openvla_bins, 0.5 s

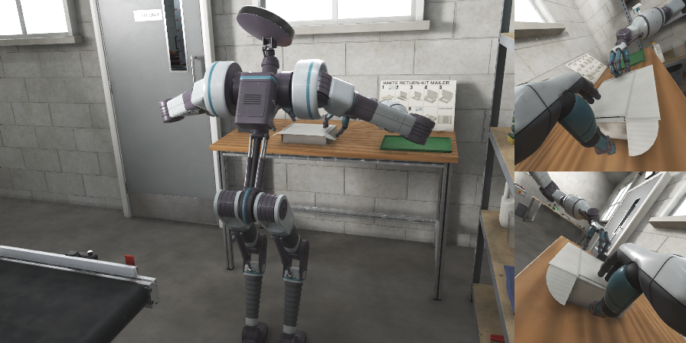R 405 -228 2510, -40 73 56, -73 -62 28, 61, tips 21 17 154, 29 99 154, 5 98 154. L 147 -270 2609, 46 85 27, -89 46 5, 102, tips 21 3 154, 30 -120 155, 6 -119 155. Base. Camera 1519, -5 -94 -33

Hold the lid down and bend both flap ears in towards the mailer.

130 122 120 126 127 125 132 128 128 128 128 128 128 128 128 128 128 133 123 109 64 118 254 128 133 126 128 123 126 128 122 127 128 128 128
